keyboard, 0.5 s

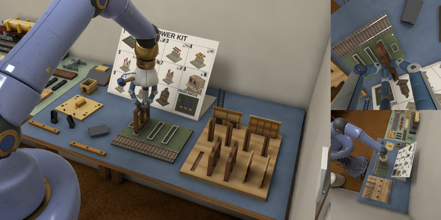R -66 634 973, -7 100 2, -12 -3 99, 9, tips 0 -10 145, 16 9 147, -8 2 145. Base. Camera 733, 1 56 83, 100 -1 0

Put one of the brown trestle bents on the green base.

> f9 x9
